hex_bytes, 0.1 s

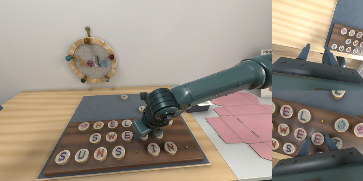R 27 364 269, -18 94 29, 85 0 53, 50. L -383 182 207, -1 99 14, 100 0 7, 50. Base. Camera 413, 0 53 85, 100 0 0

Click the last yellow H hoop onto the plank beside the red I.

8057FF7F18008008007ED8008008008008008008CC800800800
